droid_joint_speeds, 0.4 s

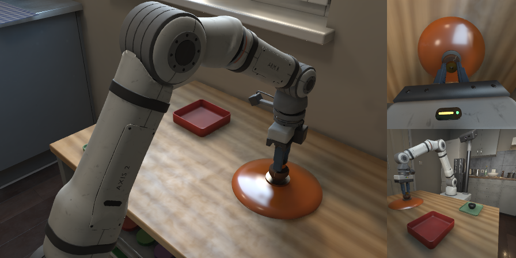R joints 6 25 96 0 59 74, 599 -56 841, 0 1 -100, 98 17 0, 25. Torso joints 305. Base. Camera -74 -399 1404, 61 58 -54, 69 -73 0

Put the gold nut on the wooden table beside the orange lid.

[0.00, 0.00, 0.00, 0.00, 0.01, -1.96, 0.86, 0.000, 0.000, 0.000, 0.000]
